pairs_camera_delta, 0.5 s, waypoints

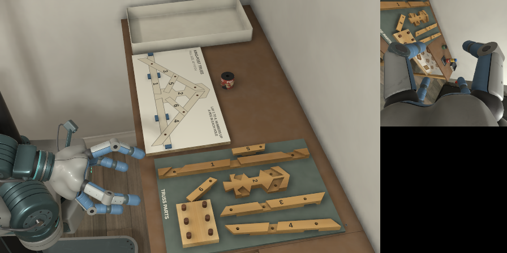R -136 118 941, 88 23 41, 29 41 -87, 115, tips 0 -65 158, 68 0 158, 0 68 158, -68 0 158. Base. Camera 1115, -2 -68 -73

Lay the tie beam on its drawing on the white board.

position x=+55 y=-8 z=+54 rotation rx=-18.3 ry=-10.9 rz=-1.6 grip=-40 thumb thumb_x=+0 thumb_y=+23 thumb_z=+0 index index_x=-21 index_y=+0 index_z=+0 middle middle_x=+0 middle_y=-21 middle_z=+0 ring ring_x=+21 ring_y=+0 ring_z=+0 | base forward=+0 left=+0 turn_left=+0.0
